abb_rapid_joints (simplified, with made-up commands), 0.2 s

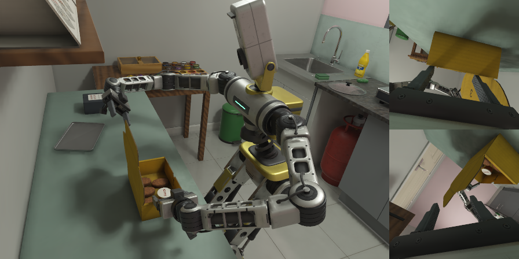R joints 77 44 -69 68 149 -71 53, 545 -125 232, 0 97 -25, -65 -19 -74, 70. L joints 75 64 -93 92 152 -56 87, 445 175 84, 1 -90 -44, 100 1 0, 86. Torso joints 347. Base. Camera 672 839 742, -36 -79 -49, -93 37 7
T_ROB_R: MoveAbsJ [76.5,43.7,-69.4,68.0,149.1,-71.0,52.8], v10, fine, tool0;
T_ROB_R: g_MoveTo 69.6;
T_ROB_L: MoveAbsJ [74.8,63.6,-93.4,91.6,152.0,-56.1,86.6], v10, fine, tool0;
T_ROB_L: g_MoveTo 86.2;
Set_torso [347.2];
Set_base [0.0,0.0,0.0];

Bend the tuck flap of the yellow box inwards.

T_ROB_R: MoveAbsJ [73.4,39.5,-64.2,70.6,142.8,-67.1,57.4], v300, fine, tool0;
T_ROB_L: MoveAbsJ [74.6,63.2,-94.4,91.2,150.3,-55.5,86.7], v50, fine, tool0;
T_ROB_L: g_MoveTo 86.1;
